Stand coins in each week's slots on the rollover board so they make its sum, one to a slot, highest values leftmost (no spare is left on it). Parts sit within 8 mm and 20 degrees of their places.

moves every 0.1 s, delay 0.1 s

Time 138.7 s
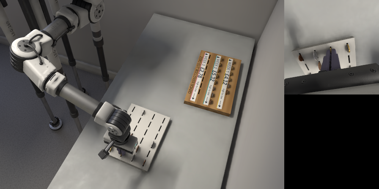C554 R481739357500600500409500541002e407654402

R500496500
R500490500
R503482504
R508475511
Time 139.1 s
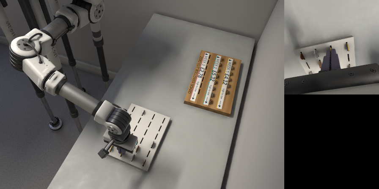C554 R481738357500600500409500541002e407653402

R517472521
R527473533e506485501
R535478543
R539483549500499500500
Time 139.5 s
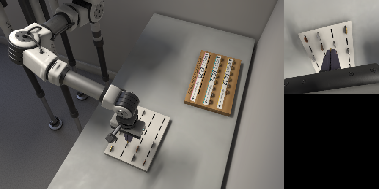C554 R489726367500600500409500541002e408647403

R542486551
R543489552
R543492553501499499500
R543495554
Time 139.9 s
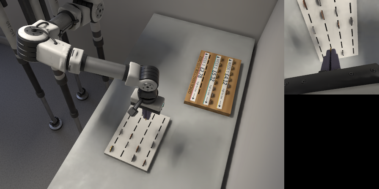C554 R506721388500600500408500540002e417641401

R543496553
R543497553500499500500e545509490
R543498553e547516490
R543500553e551511494
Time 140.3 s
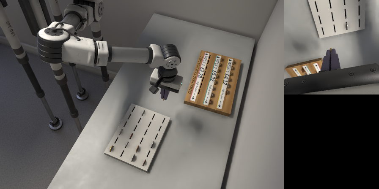C554 R524719410500600501408500539002e434640398

R543501553500499499500e557502501
R543502553e558501505
R543503553e560502509
R543503553500499500500e561504513
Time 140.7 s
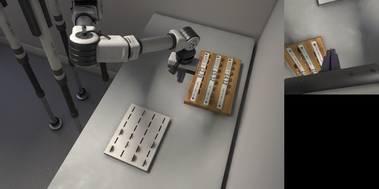C554 R539719430501600501407500538002e456642397

R543504554
R543506554
R543507553
R542509553501499499500
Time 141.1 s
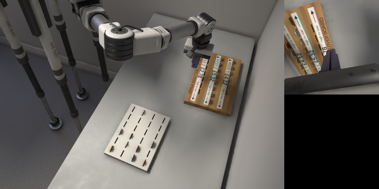C554 R559722454500600500407500537002e482644404

R540510551
R538512548500499499500e547507536
R533513542e541508535
R527513534500499500500e531509529
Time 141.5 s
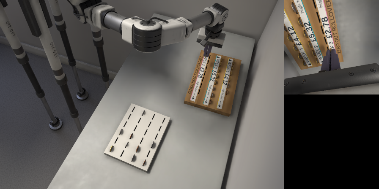C554 R574725472501600501407500536002e503648417

R519512524
R513511515
R507508508500500499500
hold
